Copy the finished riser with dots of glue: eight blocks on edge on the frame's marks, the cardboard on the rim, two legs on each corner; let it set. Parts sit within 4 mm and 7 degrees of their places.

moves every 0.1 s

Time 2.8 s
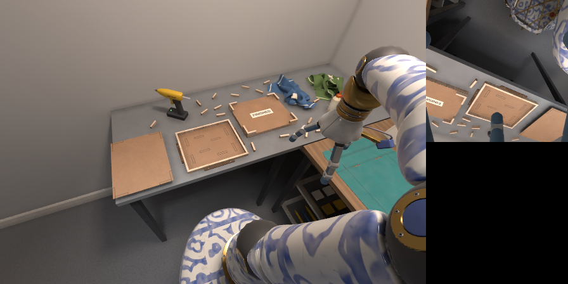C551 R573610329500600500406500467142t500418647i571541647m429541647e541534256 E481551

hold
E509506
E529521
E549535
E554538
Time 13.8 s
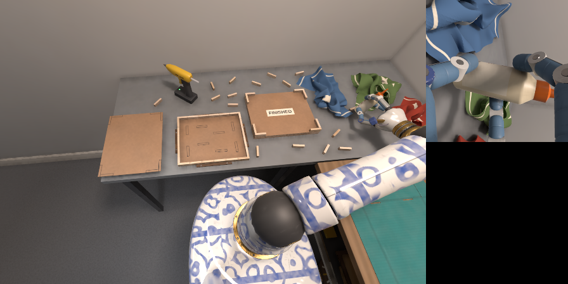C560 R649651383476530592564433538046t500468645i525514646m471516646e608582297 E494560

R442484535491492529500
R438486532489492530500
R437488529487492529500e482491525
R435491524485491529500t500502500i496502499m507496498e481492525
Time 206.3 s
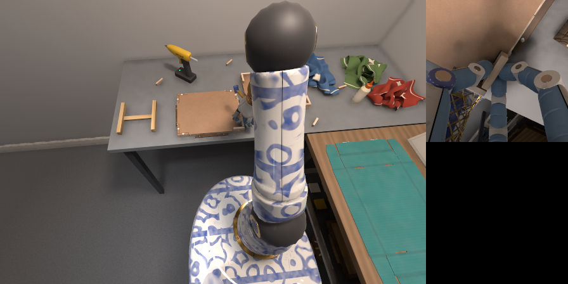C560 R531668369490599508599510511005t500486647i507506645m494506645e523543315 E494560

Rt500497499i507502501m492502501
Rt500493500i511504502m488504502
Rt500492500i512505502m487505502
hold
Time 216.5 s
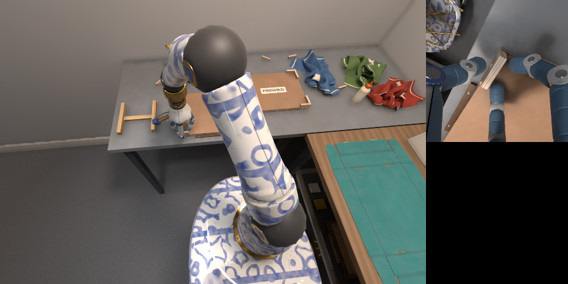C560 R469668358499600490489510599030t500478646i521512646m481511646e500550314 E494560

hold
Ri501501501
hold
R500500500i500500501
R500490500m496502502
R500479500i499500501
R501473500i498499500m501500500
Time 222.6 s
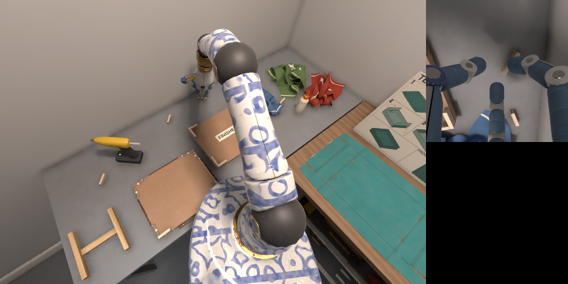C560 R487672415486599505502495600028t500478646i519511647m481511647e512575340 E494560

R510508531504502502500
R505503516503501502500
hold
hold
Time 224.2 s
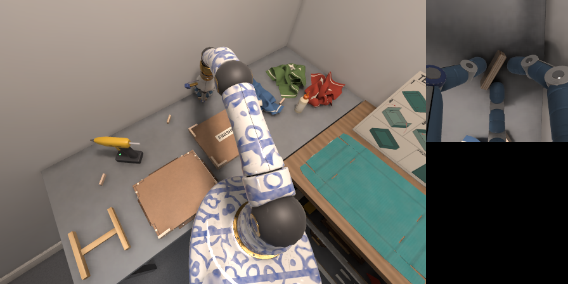C560 R486688422484598509506492599026t500479646i518511647m482510646e513590346 E494560

hold
Rt500504500i496498500m504498500
Rt500504500i496497500m503498500
Rt500504500i496497500m503498500
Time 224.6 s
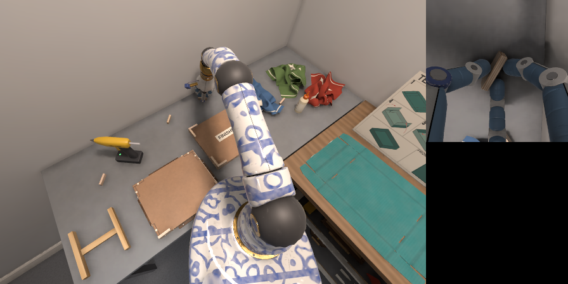C560 R486688422484598509506492599016t500484646i514508647m487508646e513590346 E494560

Rt500504500i496497500m503498500
Rt500499501i495497500m503498501
Rt500499500i500500499m504497500
Ri500500499m504497500
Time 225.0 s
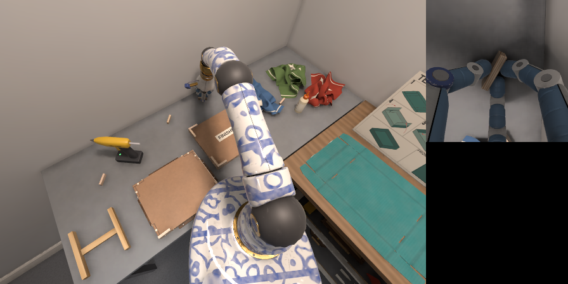C560 R486688422484598509506492599011t500484647i511507647m490506647e513590346 E494560

Rm505497500
Rm501499499
Rt500504499i496497498m503497497
Rt500506498i493496497m505496496
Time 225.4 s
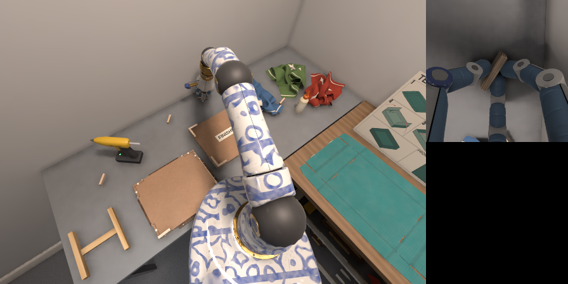C560 R486688422484598509506492599009t500484646i510506646m492506646e513590346 E494560

hold
Ri496497498m504495498
Ri499497499
Rm502495498
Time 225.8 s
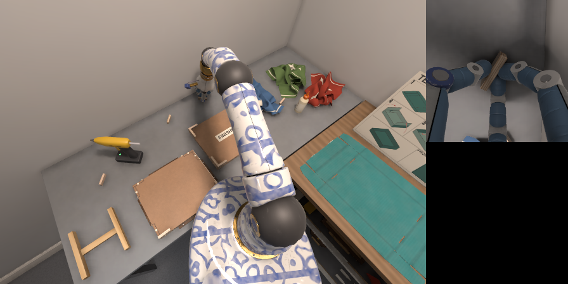C560 R486688422484598509506492599006t500485646i508506645m494505646e513590346 E494560

hold
R500499500
R500489500
R500478499
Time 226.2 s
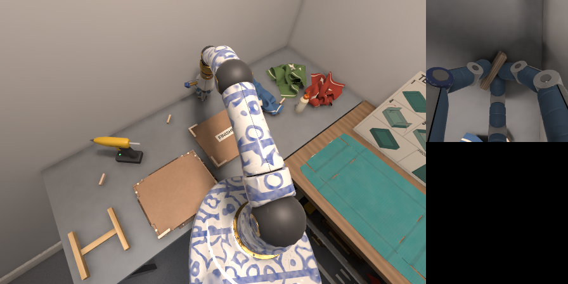C560 R486685422484598509506492599006t500484647i508505645m494505645e513588346 E494560

R500473492499498500500t500506497i499497499m501495498
R498475484499495499500
R495481470498492499500
R493489455497488499500
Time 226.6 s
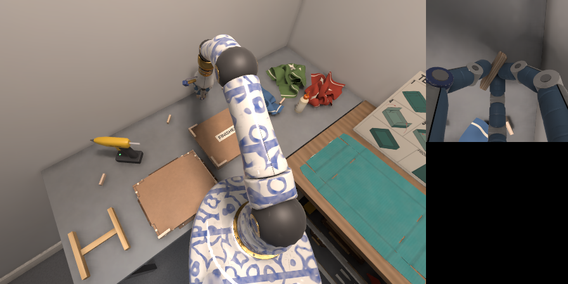C560 R485676413484598506498493600006t500484646i508505645m494504645e513577341 E494560

R492493444496485499500
R491494437495483499500i500496499m500495499
R490494434494483499500
R490494433494483498500
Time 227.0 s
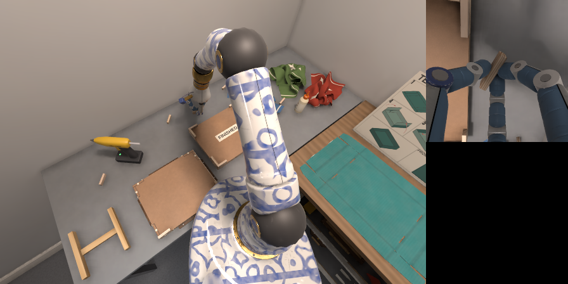C560 R481674387485599497474499597006t500484646i508505645m493504645e513561332 E494560

R490494434495482498500
R490494434495482498500
R490494436494483499500
R491496440494484499500
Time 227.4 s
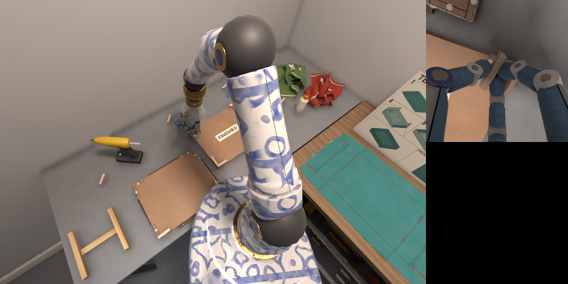C560 R478671360489599488451505587006t500484646i508505645m493504645e512551321 E494560

R492501452496487499500
R494507465497491499500
R497513481498495499500
R499517491498497500500
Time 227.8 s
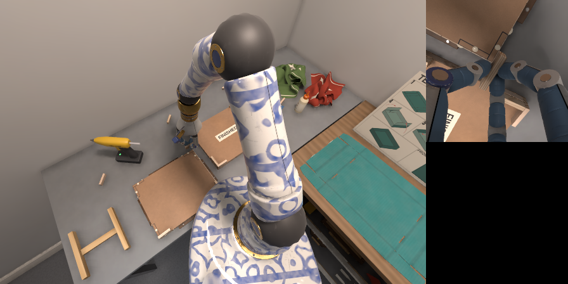C560 R476675347492598484441508580006t500484646i508505645m493504645e511548317 E494560

R499512497
hold
R500500500
hold
R500501499
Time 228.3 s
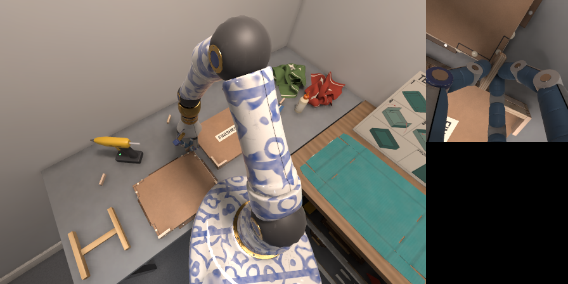C560 R476677346492598483441509580006t500484646i508505645m493504645e510550319 E494560

R496507497501499501500
R492514494502498501500
R493516495502499501500
R496514497
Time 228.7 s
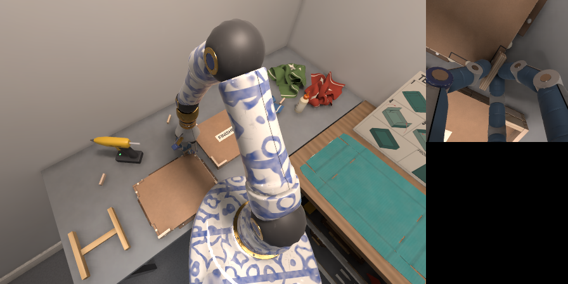C560 R473682345491598484439507579006t500484646i508505645m493504645e508552321 E494560

R499508499
Rt500505498i501497500m501497499
Rt500502499i500499500m500499500
Rt500499500i501500500m499500500
Rt500499500i501501500m498501500
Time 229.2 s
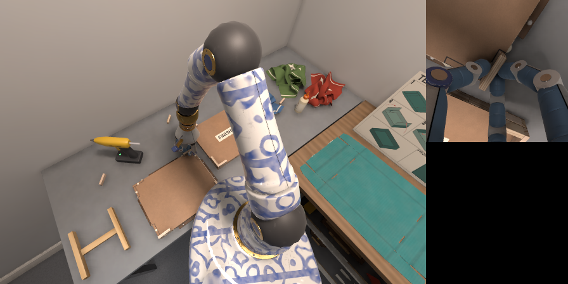C560 R473684344490598485439506579008t500483647i509505645m492505645e507553322 E494560

Rt500498500i502501500
Rt500498500i503501500m497501500
Rt500494500i507504500m493504500
Rt500492500i508504501m490505501
Rt500492500i507504501
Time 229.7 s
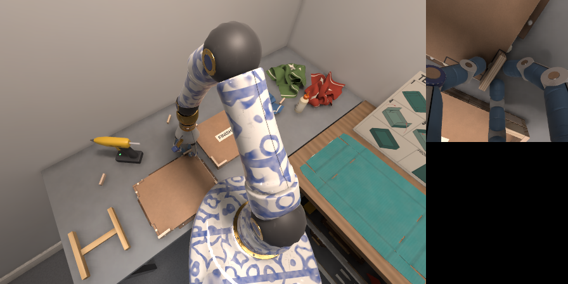C560 R473684344490598485439506579023t500476646i515509646m485509646e507553322 E494560

Rt500497500
Rt500502500
Rt500504500m499501500
hold
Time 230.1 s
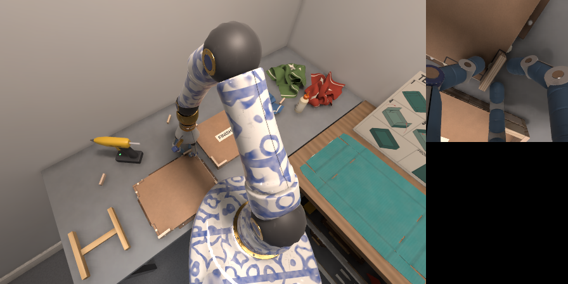C560 R473684344490598485439506579027t500477646i518510646m482511646e507553322 E494560

hold
Ri501500500
R500498500
R500488500
R501476501
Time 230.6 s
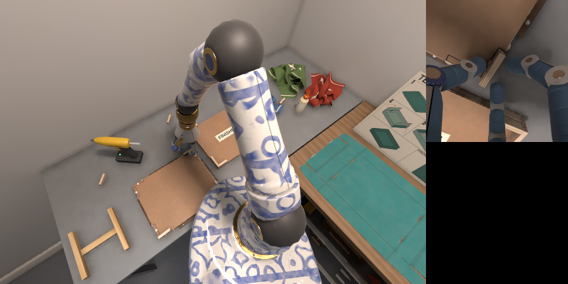C560 R473681344490598485439506579028t500478646i519511646m481511646e508552321 E494560

R504467506500505500500
R508464515499511499500e508483482
R513464528499520498500
R518464538499527497500
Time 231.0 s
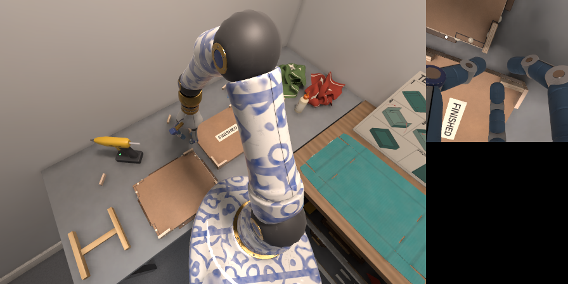C560 R477666353489598486457508590028t500478646i519511646m481511646e512545314 E494560

R526467546500534497500
R532470551500538497500
R538476552499541497500
R543483552499541496500
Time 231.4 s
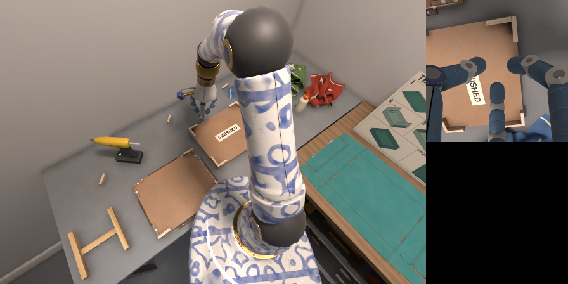C560 R491654374487599492512510599028t500478646i519511646m481511646e515545315 E494560

R547488549500542496500
R551492546500542496500
R554495543501542497500
R557499540501541497500
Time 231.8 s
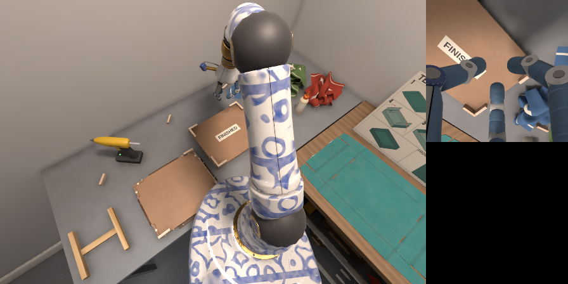C560 R512651393489599498567508573028t500478646i519511646m481511646e518550322 E494560

R560502535501540497500
R562504531501540497500
R563507527501540497500
R564510523501540497500
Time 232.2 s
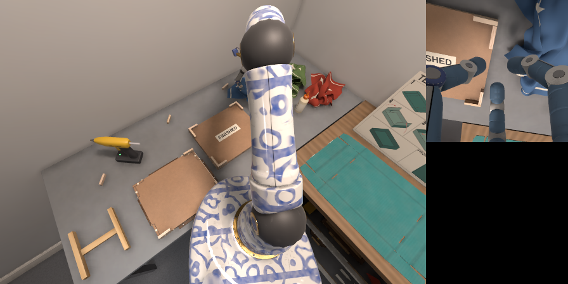C560 R539653406494600503597505524028t500478646i519511646m481511646e524557331 E494560

R566514519502539497500
R565518516502537497500
R565524511502536498500
R561530508503534498500
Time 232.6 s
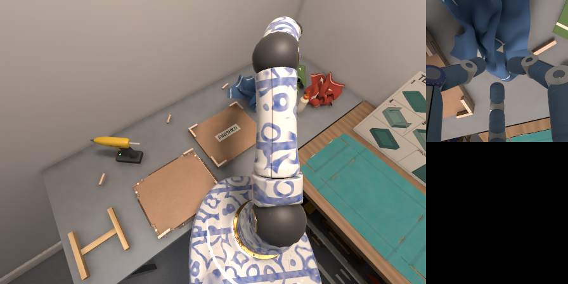C560 R566662413500600506595502470028t500478646i519511646m481511646e532568339 E494560

R556532505503531498500
R549530502502527498500
R536523501502519498500
R523516500502512498500
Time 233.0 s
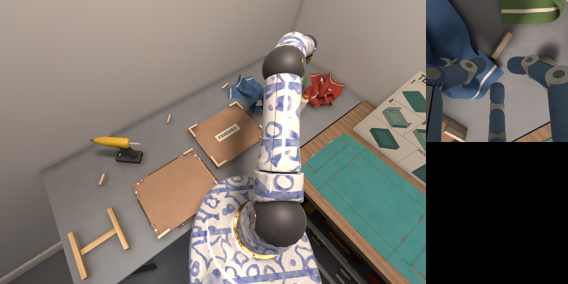C560 R584673414505600508580501440028t500478646i519511646m481511646e541579345 E494560

R511508500501506499500
hold
hold
hold
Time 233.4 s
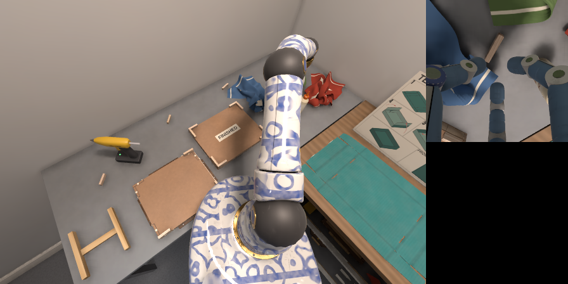C560 R586674414506599508578501437028t500478646i519511646m481511646e542580346 E494560

R501510502
R502521505
R502526505
R501525503
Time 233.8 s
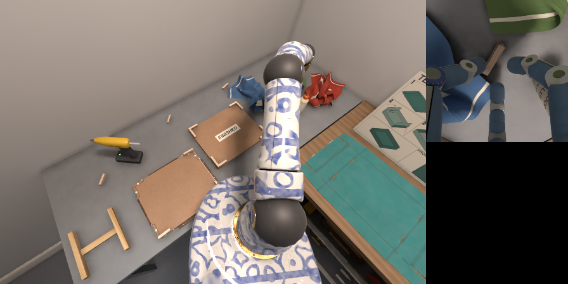C560 R587682415506600508578501437028t500478646i519511646m481511646e543586347 E494560

R500522501
R500517501
R500509501
R500503500
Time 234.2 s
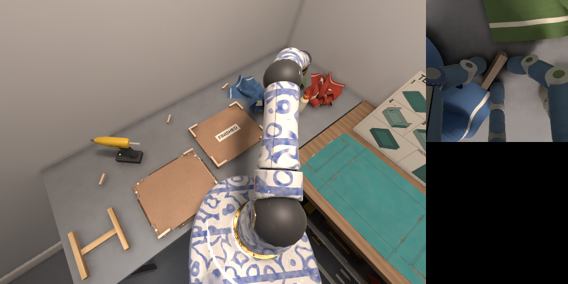C560 R587688416506599508578501437028t500478646i519511646m482511646e544590349 E494560

hold
Rt500502500i498500500m501499500
Rt500504500i496498500m503498500
Rt500504500
Rt500504500i496498500m503498500
Rt500504500i496498500m503498500
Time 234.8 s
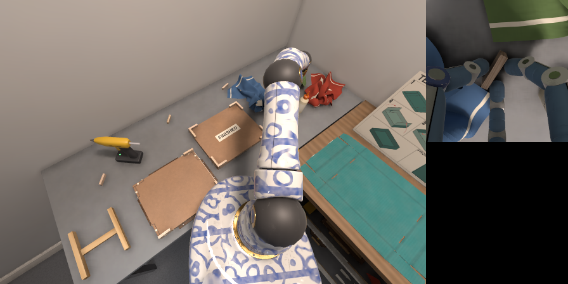C560 R587688416506599508578501437020t500482646i515509646m484509646e544590349 E494560

Rt500504500m503498500
Rt500504500i496498500m503498500
Rt500505500i496498500m503498500
Rt500499500i496497500m504498500
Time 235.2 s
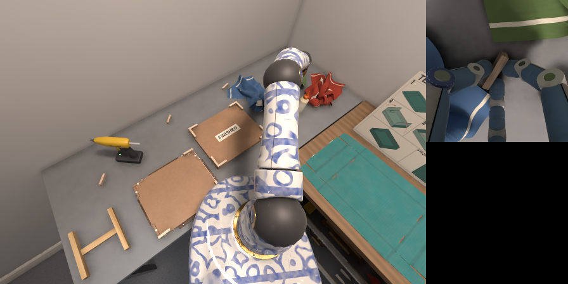C560 R587688416506599508578501437013t500486647i512508647m487508646e544590349 E494560

Ri501500500
Rm504497500
Rm504497500
Rt500502499i498498499m501499499
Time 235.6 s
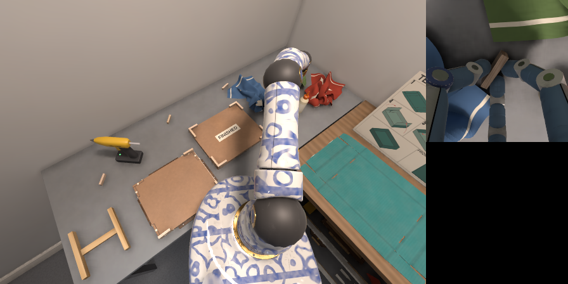C560 R587688416506599508578501437012t500483647i512508647m491506647e544590349 E494560

Rt500506498i493495497m504497497
Rt500507497i492495496m505497496
Ri494496497m504496497
Ri496496498m504496498
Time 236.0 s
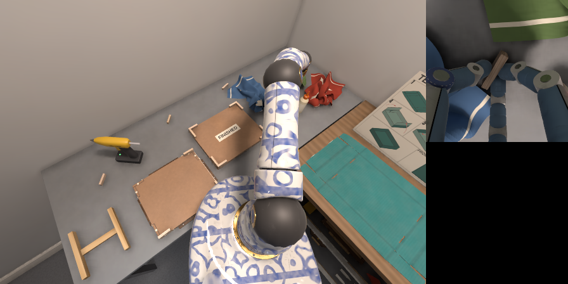C560 R587688416506599508578501437006t500485646i507506645m493506645e544590349 E494560

hold
hold
R500488500
R499477499
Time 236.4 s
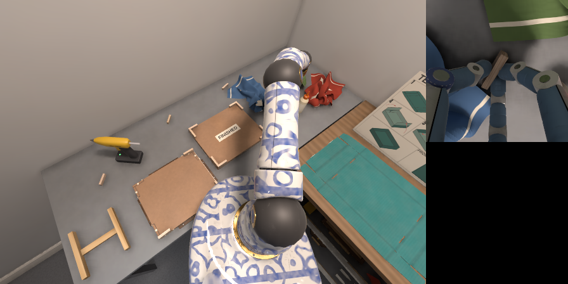C560 R587687416506599508578501437005t500485646i507506645m493506645e544589348 E494560

R495471494500496500500
R490472488499490500500
R481477479499482500500e484465487
R472483469498473500500
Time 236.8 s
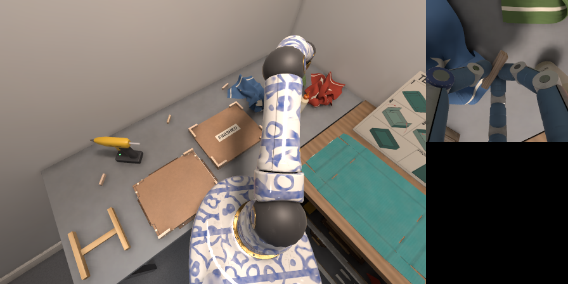C560 R582676411504599509586501449005t500485646i507506645m493506645e540577344 E494560

R464486460498465500500
R458486454497460500500
R455486451497457500500
R454487450497456500500
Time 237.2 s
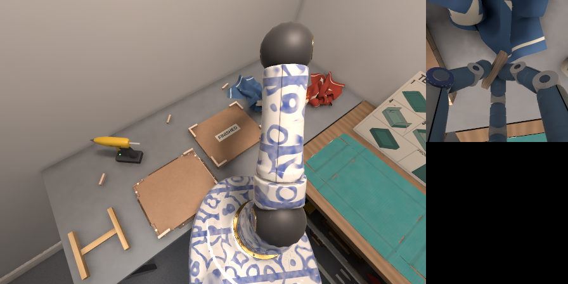C560 R566670393500600508600499502005t500485646i507506645m493506645e534558332 E494560

R453490449496455501500
R452492450496455500500
R451493451496454500500
R450494452496454500500
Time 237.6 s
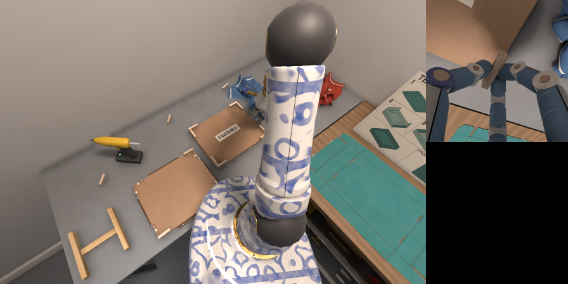C560 R546666372497600504578500562005t500485646i507506645m493506645e531544317 E494560

R449495454496453501500
R448495457496452501500
R445496459496452500500
R442497462497454500500
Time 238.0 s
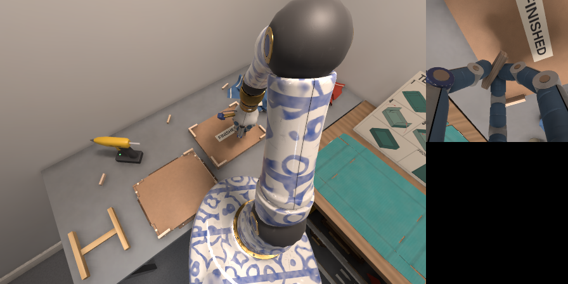C560 R524664353497600497521504598005t500485646i507506645m493506645e527537305 E494560

R439498466497455501500
R438498469497456501500
R438499469497458500500
R439500467497459500500
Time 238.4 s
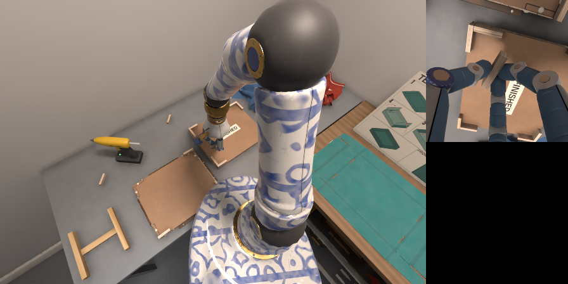C560 R499663339501600493459507591005t500485646i507506645m493506645e520536300 E494560

R441500462497460501500
R445501457497461501500
R449501451497463501500
R453502448497464501500
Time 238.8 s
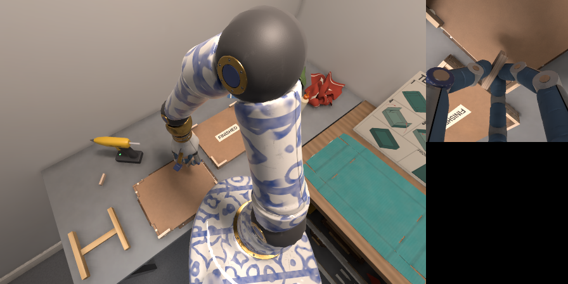C560 R477664321506599491417510554005t500485646i507506645m493506645e511536297 E494560

R457503446497464501500
R461504443497462501500
R467506440498460501500
R473508438498459501500
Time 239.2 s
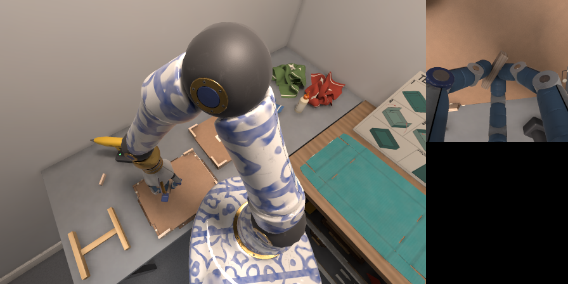C560 R461665298510599493401510502005t500485646i507506645m493506645e502538293 E494560

R479510439497460500500
R484511444497463500500
R489513456498470500500
R493514469498479501500
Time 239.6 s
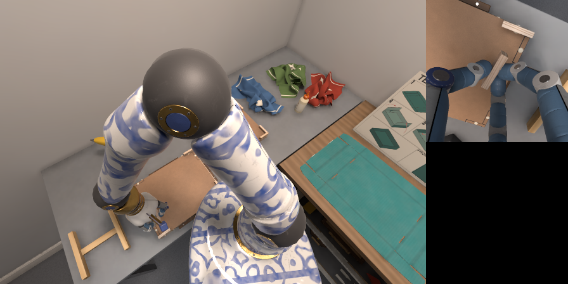C560 R454670275514599497414510451005t500485646i507506645m493506645e492542289 E494560

R497518483498488501500
R499519492499495500500
R500513498500498500500
hold
